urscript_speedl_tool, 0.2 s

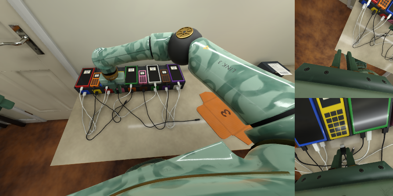R -165 437 342, 1 100 2, 100 -1 8, 15. L -397 232 132, 0 100 1, 96 -1 28, 18. Base. Camera 1267, 0 83 56, 100 0 0

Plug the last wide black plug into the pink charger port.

speedl(in_tool([0.009, -0.002, 0.108, 0.00, 0.00, 0.00]), a=5) # right
rq_move(237) # right
speedl(in_tool([0.000, 0.000, 0.000, 0.00, 0.00, 0.00]), a=5) # left
rq_move(214) # left
set_base([0.000, 0.000, 0.00])
